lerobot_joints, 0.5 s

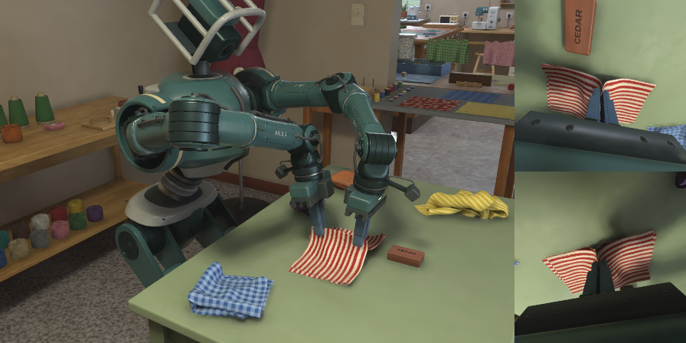R joints 111 30 -112 119 87 -69 89, 414 -80 851, 24 2 -97, 0 100 2, 3. L joints 103 -11 -114 50 -57 82 54, 506 -79 850, -12 0 -99, 0 -100 0, 4. Torso joints 275. Base. Camera 849 -977 1362, -52 78 -35, 83 55 -2
{"right_j1.pos": 111.4, "right_j2.pos": 29.6, "right_j3.pos": -112.5, "right_j4.pos": 118.8, "right_j5.pos": 86.6, "right_j6.pos": -69.2, "right_j7.pos": 88.9, "right_grip.pos": 2, "left_j1.pos": 102.6, "left_j2.pos": -10.7, "left_j3.pos": -114.5, "left_j4.pos": 49.8, "left_j5.pos": -57.3, "left_j6.pos": 82.3, "left_j7.pos": 54.3, "left_grip.pos": 3, "t1.pos": 275.3, "forward.pos": 0.0, "left.pos": 0.0, "turn_left.pos": 0.0}

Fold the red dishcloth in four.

{"right_j1.pos": 110.8, "right_j2.pos": 29.5, "right_j3.pos": -112.7, "right_j4.pos": 118.8, "right_j5.pos": 85.9, "right_j6.pos": -69.0, "right_j7.pos": 89.2, "right_grip.pos": 5, "left_j1.pos": 102.1, "left_j2.pos": -10.7, "left_j3.pos": -114.5, "left_j4.pos": 49.7, "left_j5.pos": -57.6, "left_j6.pos": 82.1, "left_j7.pos": 54.2, "left_grip.pos": 0, "t1.pos": 326.7, "forward.pos": 0.0, "left.pos": -0.2, "turn_left.pos": 0.0}
